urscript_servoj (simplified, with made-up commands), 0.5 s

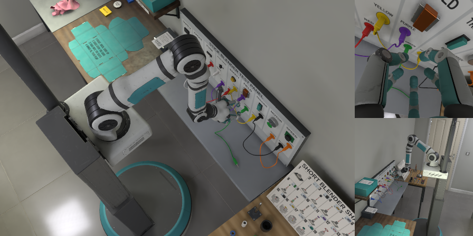R joints 23 56 126 -9 -52 108, 561 -173 238, 74 -17 -65, -41 -88 -24, 44, tips 0 -30 146, 29 -10 147, 18 24 147, -18 24 147, -29 -9 147. Torso joints 956. Base. Camera -69 -649 1692, 25 38 -89, 75 -66 -7
servoj([0.3928, 0.9815, 2.1967, -0.1613, -0.9037, 1.8831])
rq_move(185)
set_thumb([0.000, -0.030, 0.146])
set_index([0.029, -0.010, 0.147])
set_middle([0.018, 0.024, 0.147])
set_ring([-0.018, 0.024, 0.147])
set_little([-0.029, -0.009, 0.147])
set_torso([0.956])
set_base([0.000, 0.000, 0.0000])

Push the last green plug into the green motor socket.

servoj([0.2734, 0.9337, 2.2445, 0.2707, -0.8902, 1.9013])
rq_move(184)
set_thumb([0.000, -0.029, 0.146])
set_index([0.030, -0.010, 0.147])
set_base([0.000, 0.000, 0.0002])
